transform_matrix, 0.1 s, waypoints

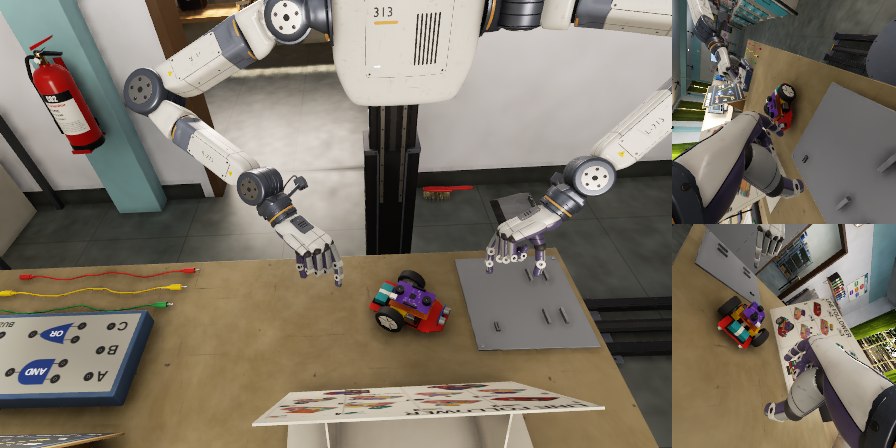R 405 -189 108, 37 7 -92, 48 84 26, 50, tips 15 3 124, 15 91 125, 6 43 74, -10 40 66, -22 39 59. L 401 202 106, 47 -4 -88, 16 99 4, 51, tips 15 -2 124, 15 -92 125, 6 -44 74, -10 -40 66, -21 -39 59. Base. Camera 932 -108 771, -72 -5 -70, -1 100 -7
right matrix: -0.796 0.475 0.375 0.405 0.537 0.840 0.074 -0.189 -0.280 0.260 -0.924 0.108; gripper: 0.050; thumb: 0.015 0.003 0.124; index: 0.015 0.091 0.125; middle: 0.006 0.043 0.074; ring: -0.010 0.040 0.066; little: -0.022 0.039 0.059
left matrix: -0.865 0.162 0.475 0.401 0.162 0.986 -0.041 0.202 -0.475 0.041 -0.879 0.106; gripper: 0.051; thumb: 0.015 -0.002 0.124; index: 0.015 -0.092 0.125; middle: 0.006 -0.044 0.074; ring: -0.010 -0.040 0.066; little: -0.021 -0.039 0.059
base: 0.000 0.000 0.000

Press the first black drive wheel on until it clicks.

right matrix: -0.769 0.458 0.446 0.401 0.531 0.846 0.048 -0.196 -0.355 0.273 -0.894 0.106; gripper: 0.051; thumb: 0.014 0.002 0.124; ring: -0.010 0.040 0.065; little: -0.022 0.040 0.058
left matrix: -0.863 0.176 0.473 0.401 0.175 0.984 -0.047 0.202 -0.473 0.042 -0.880 0.106
base: 0.000 0.001 0.000
